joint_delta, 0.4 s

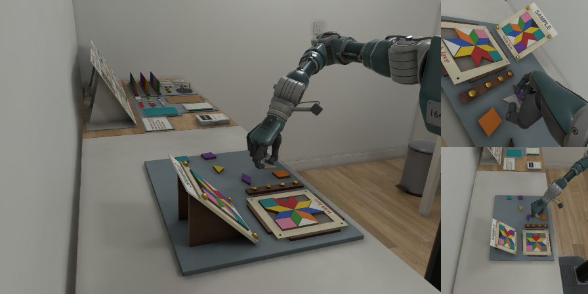R joints 69 90 -90 130 61 -38 24, 407 -259 870, 1 0 -100, 89 45 1, 10, tips 18 29 107, 18 64 108, 6 44 67, -10 41 59, -22 40 54. Torso joints 664. Base. Camera 831 564 1287, -31 -88 -37, -94 33 2

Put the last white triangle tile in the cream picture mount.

R559403467436776484080490t500503499i501496498m500501497r500500499l500500499 T502 B500500500
